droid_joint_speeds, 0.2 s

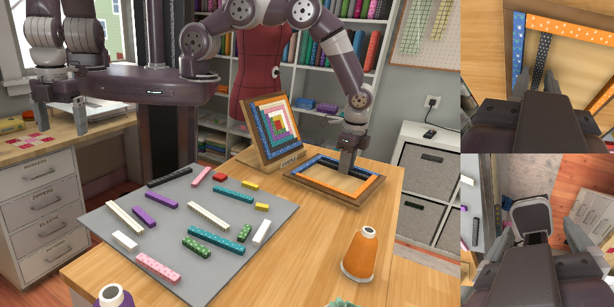R joints -18 11 31 116 0 23 18, 332 -104 861, 0 0 -100, 0 -100 0, 94. L joints 80 56 21 69 -11 33 -15, 112 664 739, -8 5 -100, 82 -56 -10, 31. Torso joints 640. Base. Camera 967 407 1130, -90 -11 -41, -15 99 5

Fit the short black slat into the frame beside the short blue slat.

[-0.01, 0.00, 0.00, 0.00, -0.01, 0.00, 0.01, 0.00, -0.25, -0.28, 0.34, 0.19, -1.26, -0.20, 1.35, 0.67, 0.000, 0.000, 0.000, 0.00]
